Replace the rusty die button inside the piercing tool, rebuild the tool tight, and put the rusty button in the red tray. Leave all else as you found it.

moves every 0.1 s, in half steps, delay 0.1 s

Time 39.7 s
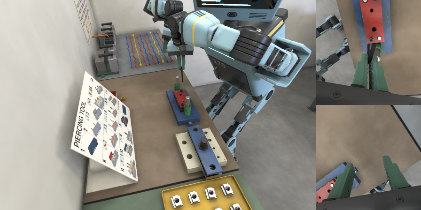C541 R503615500483598504539503592050e489576569 L523621447504600498405504530005e566566385

R516508537490560478500 L504552503
R514508533491554480500e511536544 L500540500500502500500
R513508527493544483500 L500518500
R508504518496530489500
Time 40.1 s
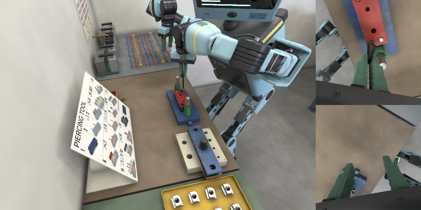C541 R506617506497600501569501572050e492583579 L523629447503600499406503534005e565570383

hold
hold
hold
R500500500 L489508506498500501500
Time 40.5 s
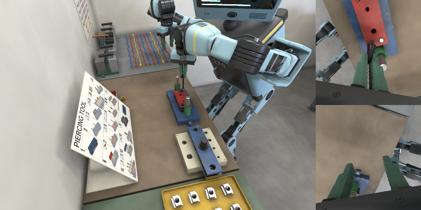C541 R507617508501600500576499565050e492583580 L523629447503600499406503534005e565570383

L481514511496500502500
L485516506496500502500
L495512498e499498503
L500508496
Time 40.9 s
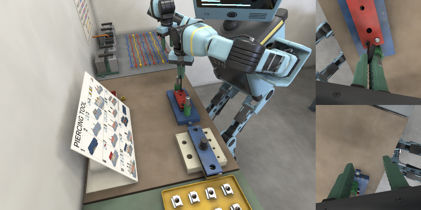C541 R507617508501600500576499565050e492583580 L521631448502600497406503534005e563570386

L500510496
hold
hold
L500502496
L503494494
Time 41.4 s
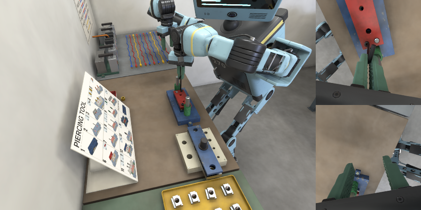C541 R507617508501600500576499565050e492583580 L521631448502600498406502534005e563570386

L509484491
L513478491
L510486492
hold
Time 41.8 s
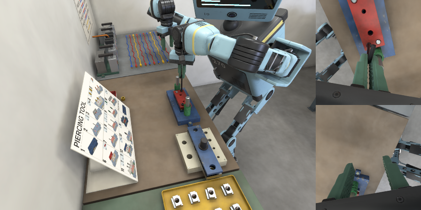C541 R507617508501600500576499565050e492583580 L522628446501600497406502534005e565569384

hold
hold
hold
L496506509
